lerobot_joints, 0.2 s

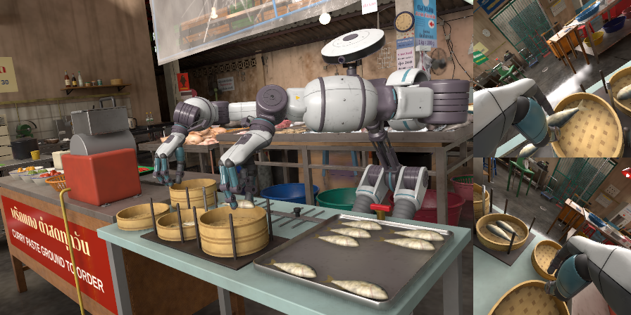R joints 130 63 -91 100 69 -64 43, 836 -358 117, 0 1 -100, 100 -1 0, 18, tips 22 39 154, 30 77 154, 6 77 154. L joints 127 32 -86 80 59 -70 52, 969 108 135, 6 3 -100, -100 1 -6, 16, tips 22 -33 153, 23 -83 155, 9 -55 79. Torso joints 294. Base. Camera 1598 749 379, -69 -71 -15, -70 71 -11
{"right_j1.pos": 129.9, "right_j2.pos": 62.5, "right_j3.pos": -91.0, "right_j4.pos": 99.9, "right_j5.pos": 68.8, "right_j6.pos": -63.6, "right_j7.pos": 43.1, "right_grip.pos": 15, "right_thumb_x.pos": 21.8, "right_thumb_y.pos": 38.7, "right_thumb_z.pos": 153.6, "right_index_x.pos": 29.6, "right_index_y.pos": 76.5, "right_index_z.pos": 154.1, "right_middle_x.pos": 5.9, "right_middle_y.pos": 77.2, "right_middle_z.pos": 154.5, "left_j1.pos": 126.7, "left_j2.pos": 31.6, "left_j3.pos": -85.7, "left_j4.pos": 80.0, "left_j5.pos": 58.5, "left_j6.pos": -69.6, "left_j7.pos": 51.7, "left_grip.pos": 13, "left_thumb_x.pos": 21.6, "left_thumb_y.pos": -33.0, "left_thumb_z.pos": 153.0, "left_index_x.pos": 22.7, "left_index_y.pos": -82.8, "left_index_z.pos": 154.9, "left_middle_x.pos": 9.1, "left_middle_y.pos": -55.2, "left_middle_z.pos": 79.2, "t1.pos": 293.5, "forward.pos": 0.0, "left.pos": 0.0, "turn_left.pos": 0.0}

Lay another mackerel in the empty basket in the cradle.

{"right_j1.pos": 129.5, "right_j2.pos": 63.1, "right_j3.pos": -90.9, "right_j4.pos": 99.9, "right_j5.pos": 68.9, "right_j6.pos": -63.5, "right_j7.pos": 42.6, "right_grip.pos": 15, "right_thumb_x.pos": 21.7, "right_thumb_y.pos": 38.8, "right_thumb_z.pos": 153.6, "right_index_x.pos": 29.6, "right_index_y.pos": 76.6, "right_index_z.pos": 154.1, "right_middle_x.pos": 5.9, "right_middle_y.pos": 77.3, "right_middle_z.pos": 154.4, "left_j1.pos": 125.8, "left_j2.pos": 29.3, "left_j3.pos": -85.8, "left_j4.pos": 78.5, "left_j5.pos": 56.4, "left_j6.pos": -69.0, "left_j7.pos": 53.1, "left_grip.pos": 1, "left_thumb_x.pos": 23.1, "left_thumb_y.pos": -45.4, "left_thumb_z.pos": 150.2, "left_index_x.pos": 23.7, "left_index_y.pos": -72.3, "left_index_z.pos": 152.5, "left_middle_x.pos": 9.1, "left_middle_y.pos": -55.2, "left_middle_z.pos": 79.1, "t1.pos": 293.3, "forward.pos": 0.0, "left.pos": 0.0, "turn_left.pos": 0.0}
